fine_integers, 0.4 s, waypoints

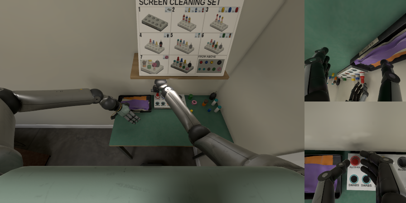R 712 -46 113, 48 1 -88, 9 -100 3, 25, tips 0 -22 145, 23 20 146, 0 21 147, -23 20 147. L 517 150 94, 23 -39 -89, 85 52 -1, 126, tips 0 75 145, 23 -74 147, 0 -74 147, -23 -74 147. Base. Head 0 54. Camera 129 2 784, 58 0 -81, 0 -100 0
71241,-4623,11292,30285,1458,7795,2502,0,-2198,14523,2303,1998,14605,0,2074,14653,-2303,2025,14662,51738,15038,9350,13264,23657,-3299,12610,0,7538,14490,2303,-7376,14661,0,-7376,14685,-2303,-7385,14670,0,0,0,13,9482

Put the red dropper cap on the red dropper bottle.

71258,-4922,11696,30118,1510,7772,2200,0,-1898,14523,2303,1960,14600,0,1874,14652,-2303,1825,14662,51774,15018,9404,13281,23630,-3207,12610,0,7505,14517,2303,-7382,14661,0,-7317,14717,-2303,-7402,14683,-30,62,2,13,9476
